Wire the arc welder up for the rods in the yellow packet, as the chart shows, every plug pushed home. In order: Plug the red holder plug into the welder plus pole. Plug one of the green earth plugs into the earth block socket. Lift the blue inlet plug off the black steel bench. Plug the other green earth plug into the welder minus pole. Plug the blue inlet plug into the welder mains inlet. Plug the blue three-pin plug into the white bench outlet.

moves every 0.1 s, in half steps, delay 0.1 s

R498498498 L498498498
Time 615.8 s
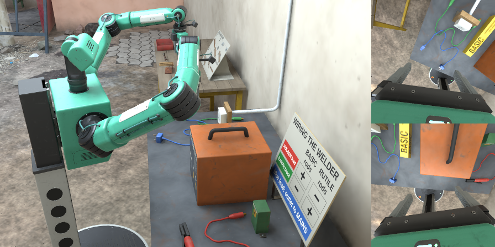C529 R501666601500600500536500407110e490626510 L493667729500600501536501407110e401626741

B498500496
B495500484
B490501469
B484502456
B480502445
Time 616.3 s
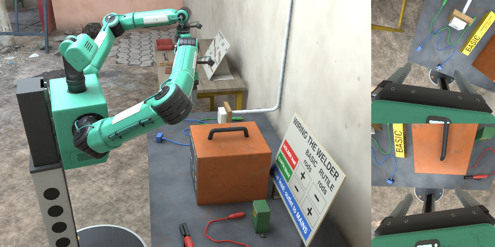C529 R497666590500600500527500404110e478626500 L500667717500600501527501404110e409626737

B478502437
B476502431
B476502430
B476502432
B478502439
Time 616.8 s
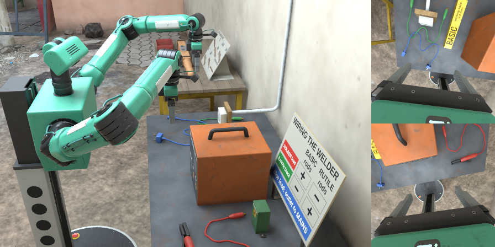C529 R478666556500600500502500400110e437626474 L513667678500600501502501400110e431626722

B482502449
B487502460
B491501473
hold
hold
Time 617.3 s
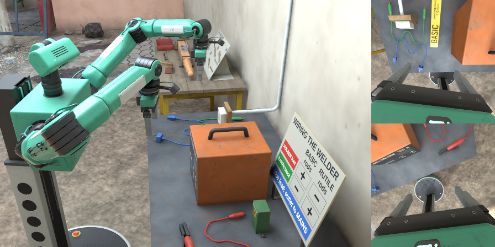C529 R465666542500600500489500401110e414626466 L516667659500600501489501401110e440626712

hold
hold
hold
hold
hold
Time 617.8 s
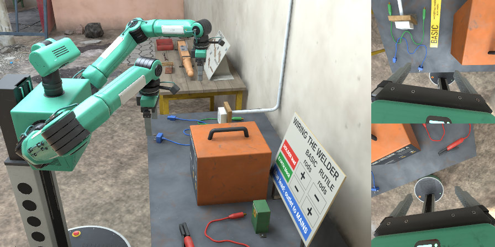C529 R465665542500600500489500401110e414626466 L516667659500600501489501401110e440626712

hold
R513512499501498497460
R530528498499496494460
R551548497500494491460
R568564496501492488500e533530505
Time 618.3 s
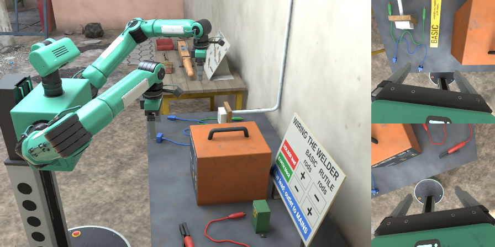C529 R472672542504600500492500400110e418629466 L516667659500600501489501401110e440626712

R578572494501490487500e536532506
R581572495501488487500e538534507
R579572496501488487460e539536509
R578570494500490485472
R578570494500490485500
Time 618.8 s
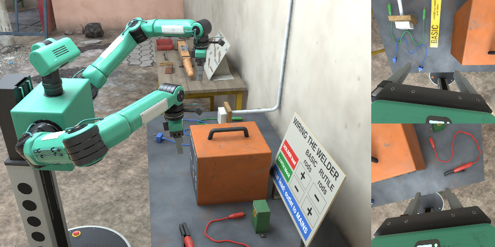C529 R495692541515599501502501400052e427638468 L516667659500600501489501401110e440626712

R581572495500490485500
R579572496500490485500
R579572496502490484500e534540518
R579570496502490486500
R579568496501490487500
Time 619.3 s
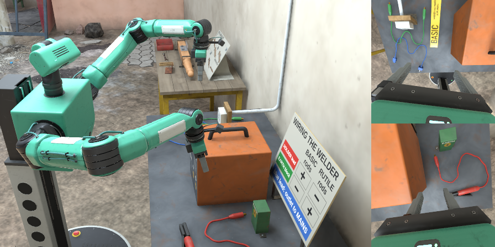C529 R517712540527596504512501401052e437650472 L516667659500600501489501401110e439626712

R575572497500490485500
R570578495501492487500
R564584496501492488500
R557588496501492488500e530556524
R551588497501494488500e526554524
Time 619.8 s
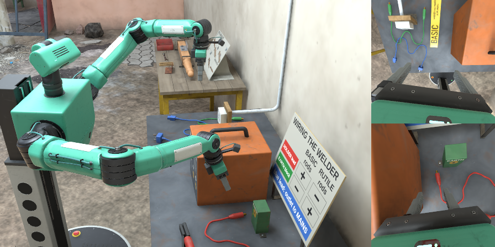C529 R537735539536593507520500402052e446664478 L516667659500600501489501401110e439626712

R547582497502494490500e524556524
R537566499503496492500
R526544499502498495500
R513520499500498496500
R502504499
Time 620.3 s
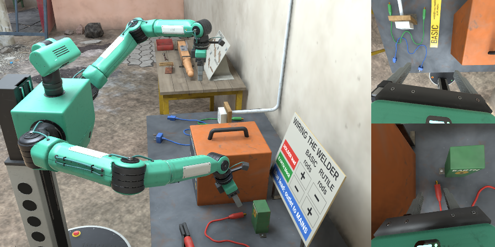C529 R546752539540591510524500403052e450675483 L516667659500600501489501401110e439626712

hold
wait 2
L497498499
R497496499
R495496498
hold
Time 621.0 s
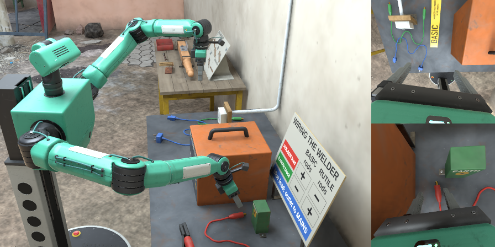C529 R546751539541591510524500403052e450674482 L516667659500600501489501401110e439626712

hold
hold
R500510496
R503524488500502500500
R504540485500504500500
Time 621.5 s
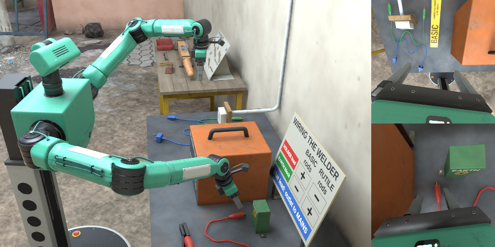C529 R546754538541591510523500403052e450676482 L516667659500600501489501401110e439626712

R503552488
R499552494
R498546496
R497534499
R497526499
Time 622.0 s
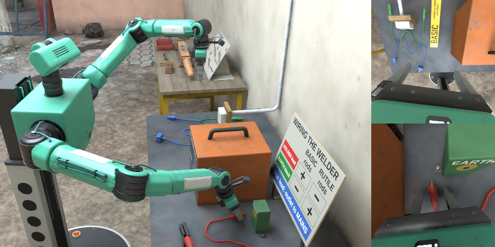C529 R547767536541591509522500403052e451683484 L516667659500600501489501401110e439626712

R497514499
R498508501
R498504501
hold
hold
R497500499500502500460
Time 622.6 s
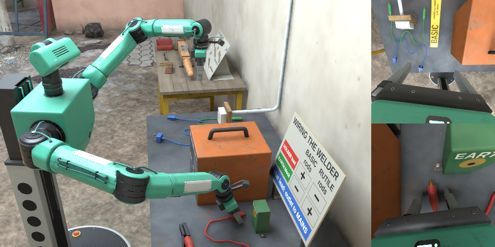C529 R547770536541591509522500402052e451685484 L516667659500600501489501401110e439626712

R497500499500502500460
R496500500500500500460
R497500499502500499479
hold
R497492499
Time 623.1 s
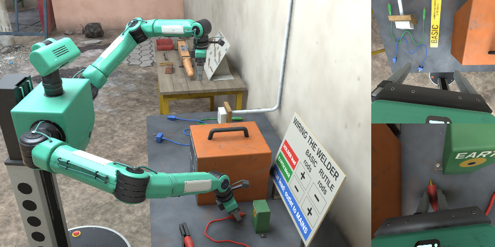C529 R547770536542590509522500402020e451685484 L516667659500600501489501401110e439626712

R497478499
R500454500500498500500
R499436498
R492422497e497458493
R481420497
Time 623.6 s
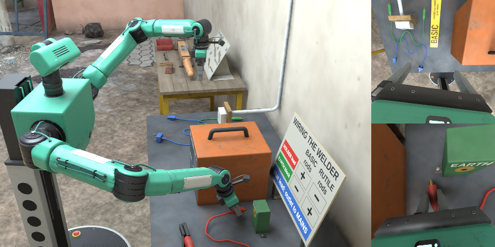C529 R547759536541591510522500403020e449678482 L516667659500600501489501401110e439626713

R455440498
R429468497
R410486494
R398494493
R394500492499502503500
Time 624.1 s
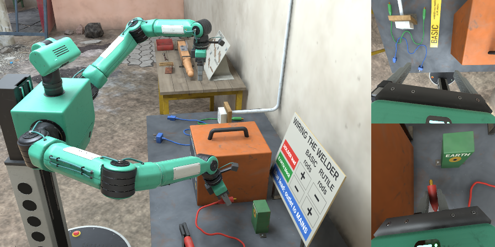C529 R530748535542590510522500403020e440669469 L516667659500600501489501401110e439626713

R395500494e456484456
R395500496e455488457
R395500496e456494460
R406502505501504502500e467498471
R419504520501506502500e485500487
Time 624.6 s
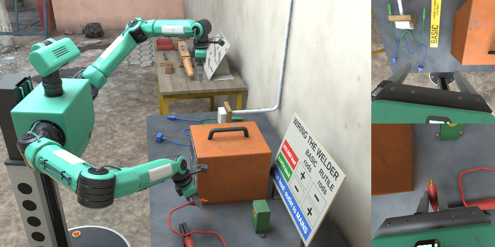C529 R502748533542590509521500402020e428666457 L516667659500600501489501401110e439626712

R443508549501510502500
R464510571500514500500
R476510565500512500500
R482506543500508500500
R487500521
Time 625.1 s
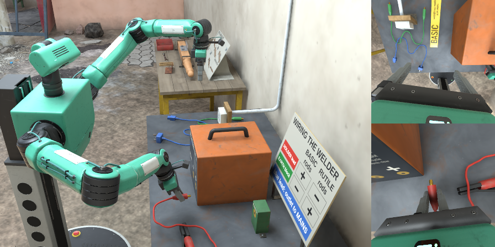C529 R491751547542591505511500401020e435668464 L516667659500600501489501401110e440626712

R493498505
hold
hold
R495500513
R493500529
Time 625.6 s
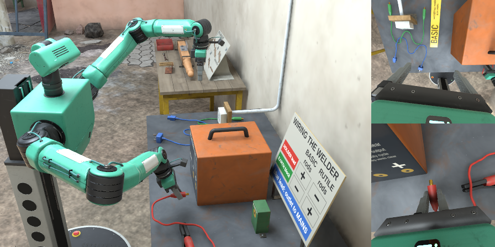C529 R490751548542591505510500401020e436668465 L516667659500600501489501401110e439626712

R491502548500502500500
R491506559
R499510551e537504545
R507510536
R510510522
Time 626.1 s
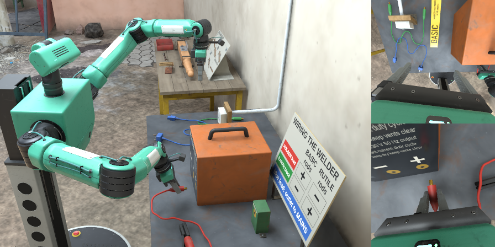C529 R489753561542591504510500400020e445669476 L516667659500600501489501401110e440626713

R507508510
R502502504
hold
hold
hold
R511490500
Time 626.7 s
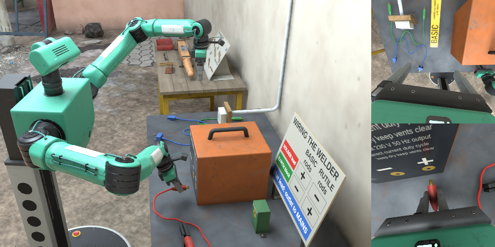C529 R490755563542591504510500400020e446671477 L516667659500600501489501401110e439626713

R522482501499502498500
R522486501
R516494502
R513500501
R509502500
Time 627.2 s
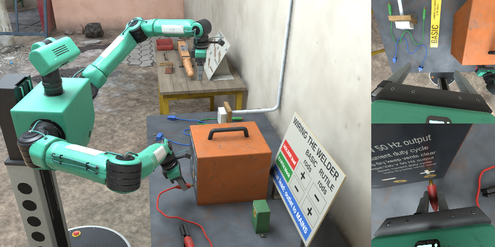C529 R496753564543590504509500400020e447670479 L516667659500600501489501401110e439626713

R506504499
R508504499
R506500499
R506496499
R508496499
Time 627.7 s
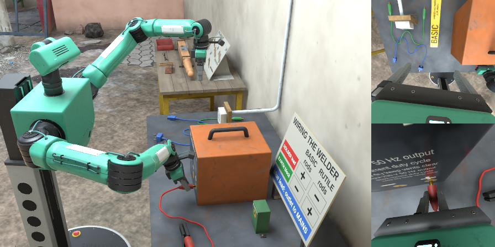C529 R498754564543590504509500400020e448670480 L516667659500600501489501401110e439626713

R509496500
hold
hold
hold
R508498499
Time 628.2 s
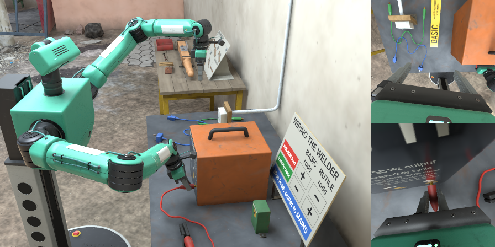C529 R499754564542591504509500400020e448670480 L516667659500600501489501401110e440626712

R513498501
R518498501500500496500
R522498501501500493500
R527498501
R527498501
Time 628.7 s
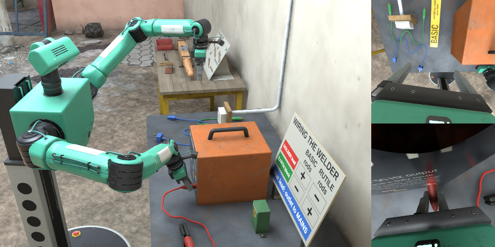C529 R501754564542590504509500400020e449671481 L515666659501600501489501401110e440626712

R527498501500500500500
R527496501501500502500
R527496501500500500500
hold
hold
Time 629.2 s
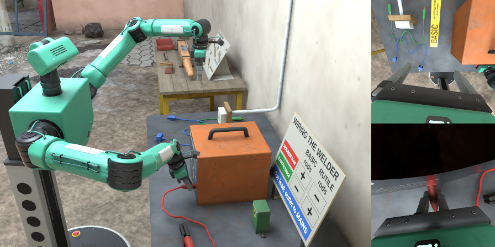C529 R501753564539592503509500400020e449670482 L515666659500600501489501401110e440626712

R509498500501500493500
R495500498500500491500
R491498500
hold
hold
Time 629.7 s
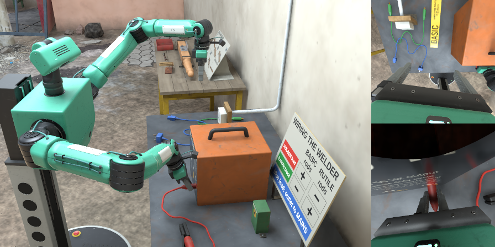C529 R501754564542590503509500400020e449670481 L517667659500600501490501401110e440626713

hold
R496498500
R497498499500498500522
R499498498
hold
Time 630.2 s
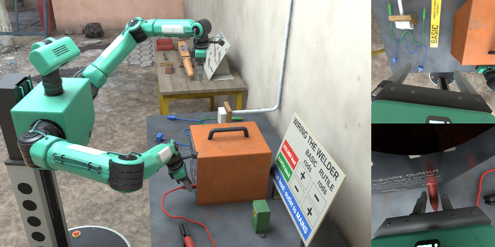C529 R501754564543590504509500400042e448671481 L516667659500600501489501401110e439626713

hold
R497498499
R493490499
R488478499
R481458497
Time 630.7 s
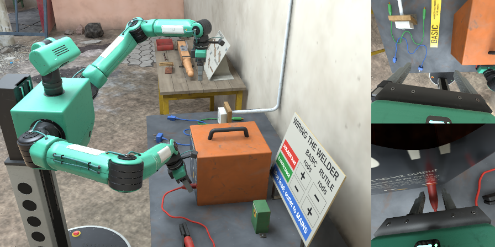C529 R500752564543590504510500400042e448669480 L516667659500600501489501401110e439626713

R472442497e486464489
R467424495e480452485
R463414490500502500517e474448481
R464412472501504502500
R467420451500506504500
